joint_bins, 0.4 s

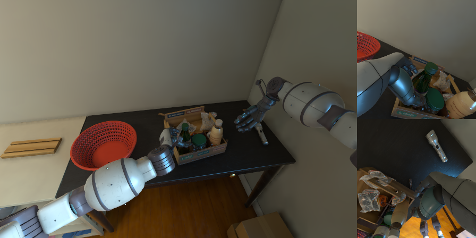R joints 82 33 -78 50 102 -86 78, 802 -219 936, -39 80 -46, 19 -42 -89, 36, tips 21 30 153, 30 86 155, 6 86 155. L joints 34 36 -52 113 -14 -63 131, 689 72 908, 58 -56 -59, -69 -72 0, 79, tips 22 -8 153, 30 -107 155, 6 -107 154. Torso joints 547. Base. Head 8 42. Camera 141 11 1533, 74 10 -67, 14 -99 0

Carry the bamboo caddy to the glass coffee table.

128 127 128 126 128 128 127 76 128 128 128 128 128 128 128 128 128 124 147 139 157 155 109 130 169 128 128 128 128 128 128 128 128 128 128 128 128 128 128 128
